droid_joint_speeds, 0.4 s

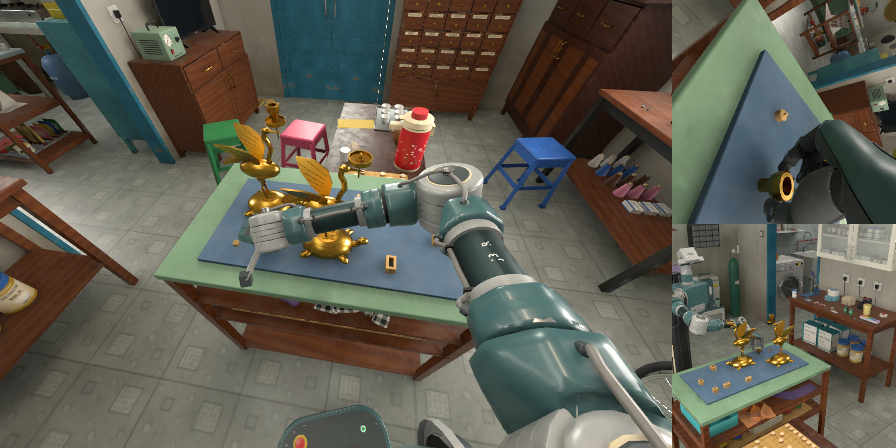R joints 80 17 -103 99 35 -58 38, 555 103 42, 34 -24 -91, 57 82 0, 17, tips 15 24 125, 15 69 126, 6 43 74, -10 40 66, -21 40 60. Torso joints 647. Base. Camera 131 -15 585, 64 -11 -76, -18 -98 0

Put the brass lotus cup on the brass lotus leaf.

[0.00, 0.00, 0.00, 0.00, 0.00, 0.00, 0.00, 1.00, 0.003, 0.014, -0.004, 0.002, -0.019, -0.006, 0.000, 0.000, 0.000, 0.000, 0.000, 0.000, 0.000, 0.000, 0.000, 0.000, 0.000, 0.000, 0.000]
